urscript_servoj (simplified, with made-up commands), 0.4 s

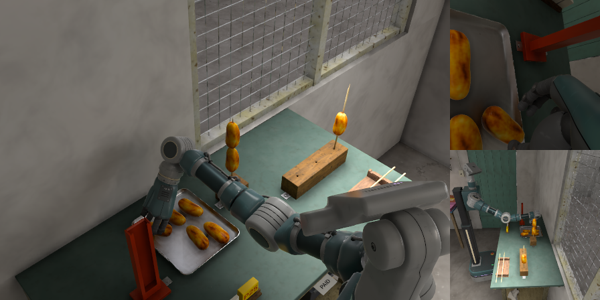R joints 57 14 -7 42 49 -101 -130, 678 -190 910, 38 8 -92, -51 85 -14, 41, tips 15 19 124, 23 74 125, 6 74 125, -10 40 66, -21 39 60. Torso joints 744. Base. Camera 20 372 1930, 45 -59 -67, -80 -60 0
servoj([1.0014, 0.2445, -0.1159, 0.7254, 0.8500, -1.7629, -2.2607])
rq_move(147)
set_thumb([0.015, 0.019, 0.124])
set_index([0.023, 0.074, 0.125])
set_middle([0.006, 0.074, 0.125])
set_ring([-0.010, 0.040, 0.066])
set_little([-0.021, 0.039, 0.060])
set_torso([0.744])
set_base([0.000, 0.000, 0.0000])

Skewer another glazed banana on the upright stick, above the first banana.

servoj([1.0067, 0.2441, -0.1292, 0.6233, 0.8482, -1.7126, -2.3568])
rq_move(163)
set_thumb([0.015, 0.023, 0.124])
set_index([0.023, 0.070, 0.125])
set_middle([0.006, 0.070, 0.125])
set_ring([-0.010, 0.040, 0.067])
set_little([-0.020, 0.039, 0.060])
